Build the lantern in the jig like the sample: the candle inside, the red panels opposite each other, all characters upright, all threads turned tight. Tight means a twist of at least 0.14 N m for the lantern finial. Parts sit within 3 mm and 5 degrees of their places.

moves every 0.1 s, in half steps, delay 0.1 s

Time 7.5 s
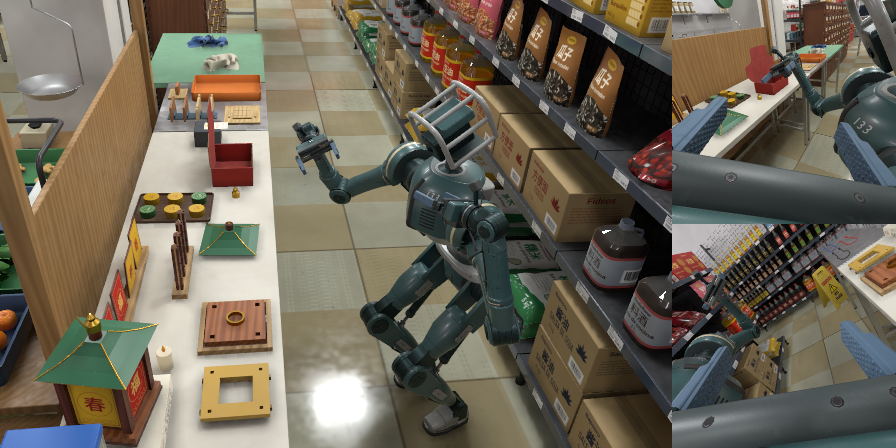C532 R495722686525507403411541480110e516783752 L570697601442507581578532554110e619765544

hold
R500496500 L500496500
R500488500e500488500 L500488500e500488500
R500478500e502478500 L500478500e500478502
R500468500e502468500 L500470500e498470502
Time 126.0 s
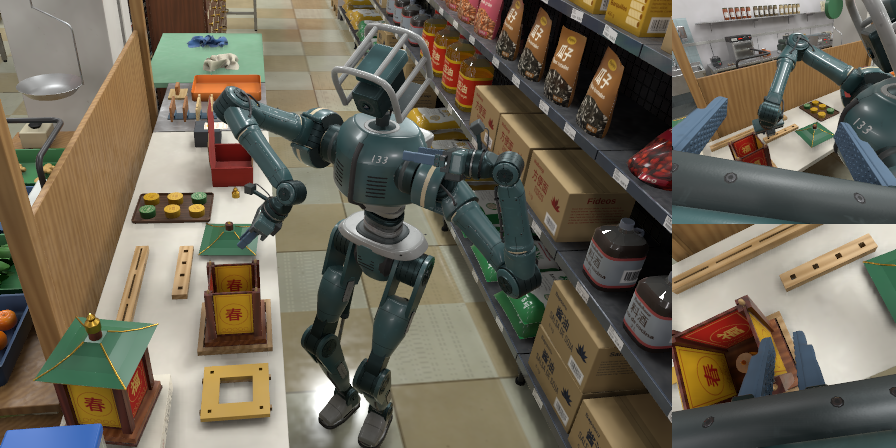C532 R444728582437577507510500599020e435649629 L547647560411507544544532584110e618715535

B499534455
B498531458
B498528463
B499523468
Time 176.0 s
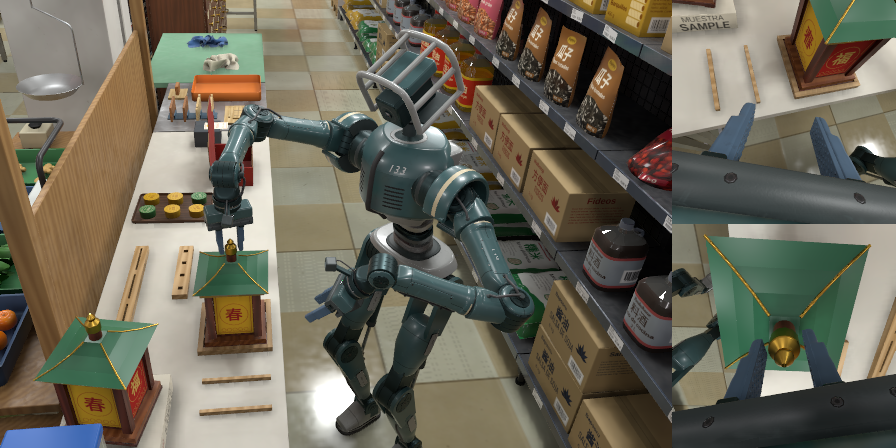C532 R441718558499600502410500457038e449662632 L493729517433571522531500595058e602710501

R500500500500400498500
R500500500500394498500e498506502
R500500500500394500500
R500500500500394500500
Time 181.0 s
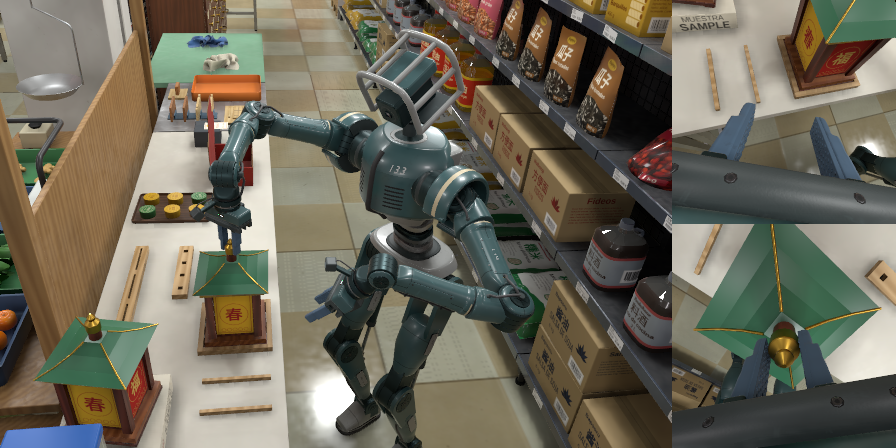C532 R440718558500600501418499557029e450660632 L493729517433571522531500595058e602710501

R500500500500536500500
R500500500500536500500
R502500500500536500500
R502500500500536500500
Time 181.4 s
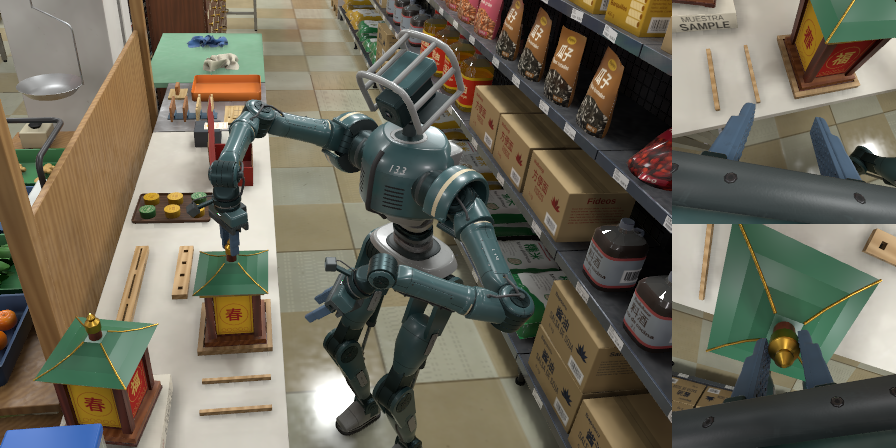C532 R440718558500600501438499578029e450659632 L493729517433571522531500595058e602710501

R500500500500536500500e507488497
R500500500500536500500
R500500500500536500500
R500500500500536500500
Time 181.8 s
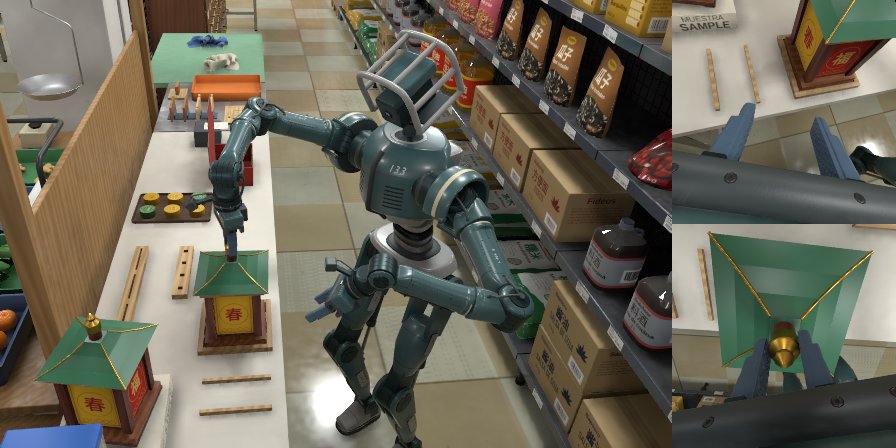C532 R441718558500600501461499592029e451657632 L493729517433571522531500595058e602710501

R500500500500536500500
R500500500500536500500
R500500500500536500500
R500500500502536500500
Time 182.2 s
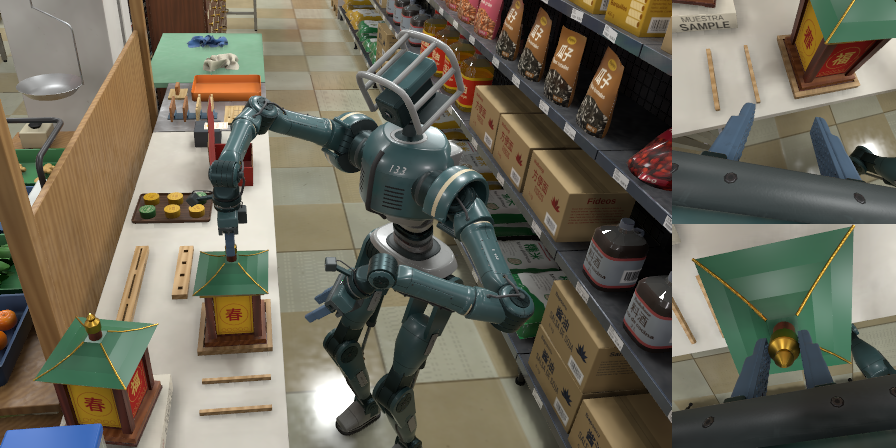C532 R440718558500600501488499599029e452656632 L493729517433571522531500595058e602710501

R500500500502536500500
R500500500500536500500
R502500500500534500500
R500500502502524500500
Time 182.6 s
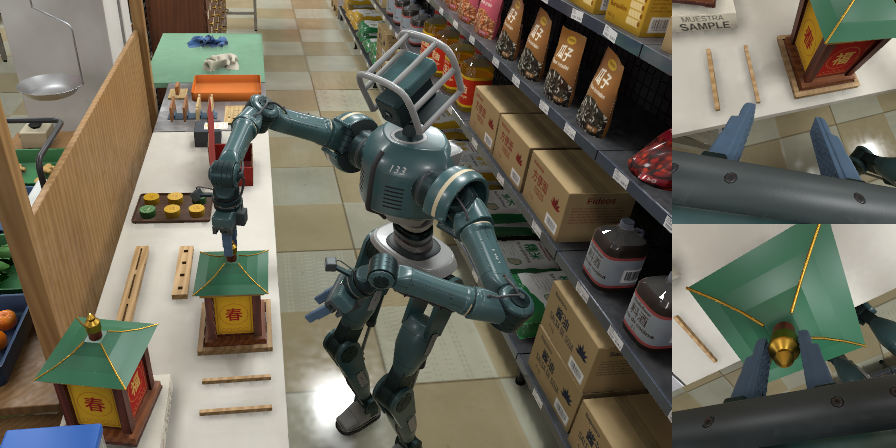C532 R440718558500600501516499599029e453655632 L493729517433571522531500595058e602710501

R500500500
R500500500500502500500
hold
hold
R500500500500500500510
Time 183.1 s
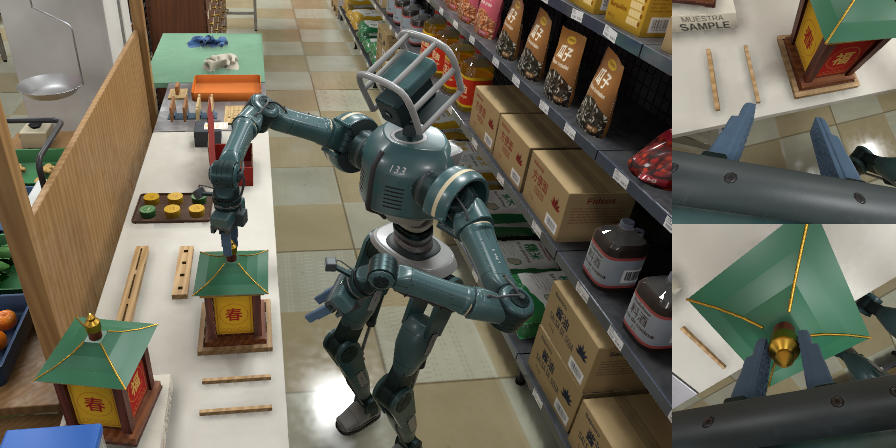C532 R440718558500600501523499597029e453655632 L493729517433571522531500595058e602710501

R500500500500500500509
hold
hold
R500500500500494500500
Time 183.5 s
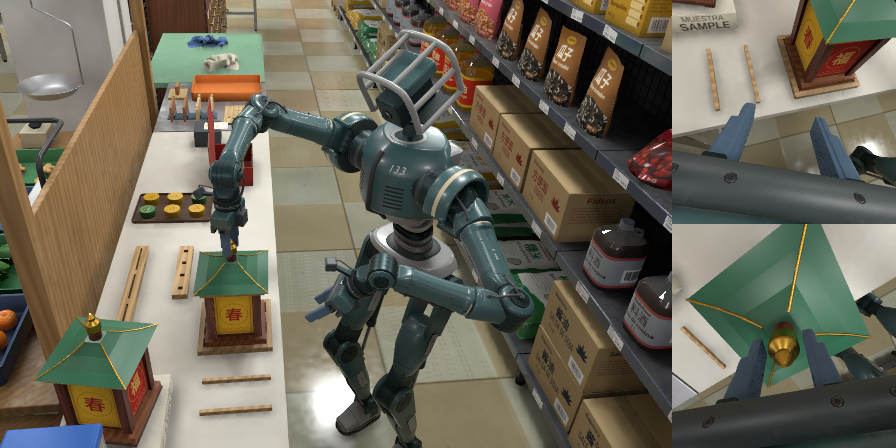C532 R440718558500600501523499597038e453655632 L493729517433571522531500595058e602710501

R500502500500480500500
R500504500500460500500
R500504500500434500500
R500500500500416500500
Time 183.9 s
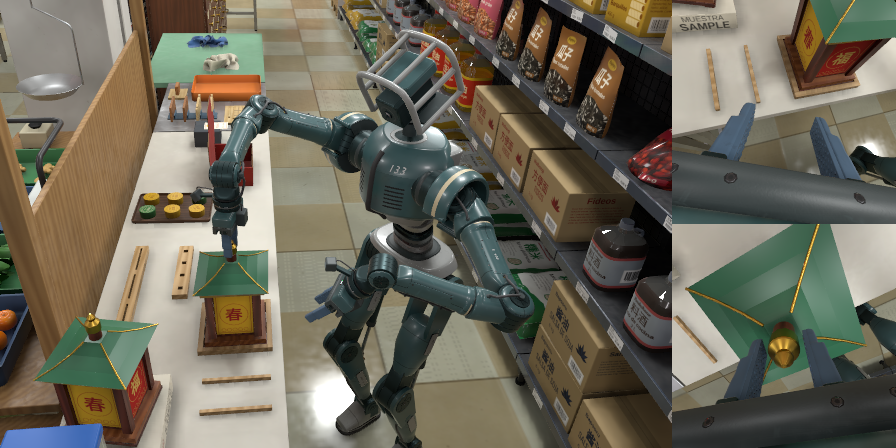C532 R441718558500600501507499600038e452656632 L493729517433571522531500595058e602710501

R500500500500410500500
R500500500500426500500
R500500500500460500500
hold
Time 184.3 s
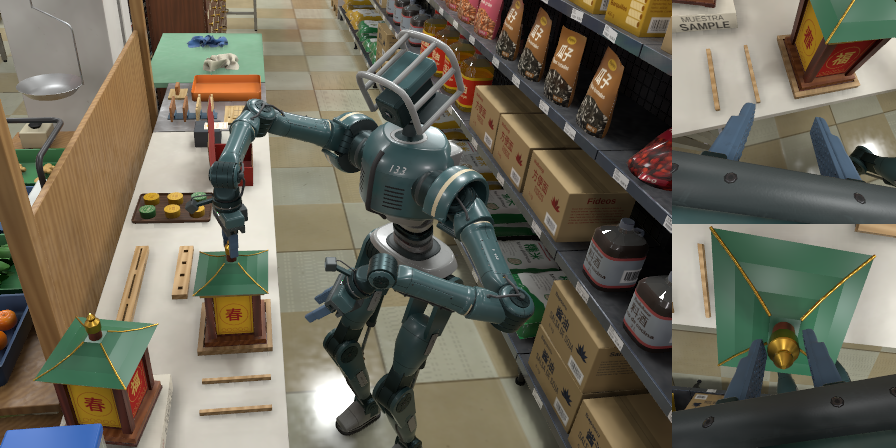C532 R441718558500600501449499586038e451659632 L493729517433571522531500595058e602710501

hold
R500500500500500500483
hold
hold
